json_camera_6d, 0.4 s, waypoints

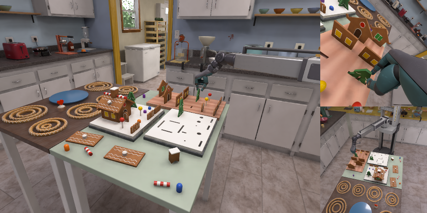R 259 -115 1178, -1 91 41, -89 -19 41, 0, tips 15 34 121, 16 62 122, 6 36 86, -9 31 77, -18 32 69. Base. Camera 452, 1 -91 -41
{"arm": {"position": [0.259, -0.115, 1.178], "rotation": [-0.448, 0.361, -0.818, -0.894, -0.190, 0.406], "gripper": 0.000, "thumb": [0.015, 0.034, 0.121], "index": [0.016, 0.062, 0.122], "middle": [0.006, 0.036, 0.086], "ring": [-0.009, 0.031, 0.077], "little": [-0.018, 0.032, 0.069]}, "base": [0.000, 0.000, 0.000]}

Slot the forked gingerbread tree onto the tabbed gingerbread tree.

{"arm": {"position": [0.258, -0.096, 1.187], "rotation": [-0.450, 0.360, -0.817, -0.893, -0.192, 0.407], "gripper": 0.003, "thumb": [0.015, 0.032, 0.122], "index": [0.016, 0.063, 0.122], "middle": [0.006, 0.036, 0.086], "ring": [-0.009, 0.031, 0.077], "little": [-0.018, 0.032, 0.070]}, "base": [0.000, 0.000, 0.000]}
